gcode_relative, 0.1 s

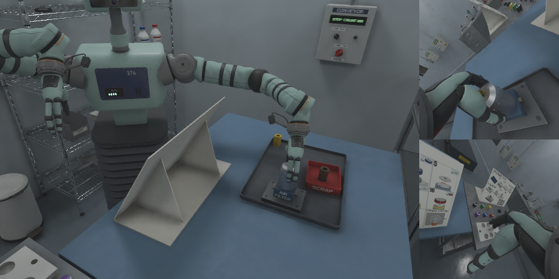R 472 -118 1133, 0 0 -100, 100 0 0, 81, tips 13 -10 103, 18 89 104, 3 89 105. L 556 501 959, -1 1 -100, -95 30 2, 59, tips 13 -4 105, 20 -75 106, 5 -75 106. Base. Camera 1164 127 1454, -85 17 -50, 19 98 2

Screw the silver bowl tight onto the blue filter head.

T1 G91 G1 X0.1 Y-0.3 Z-0.1
T2 G91 G1 X0.4 Y0.0 Z0.6 A-0.5 B0.2 C11.8 S59.4
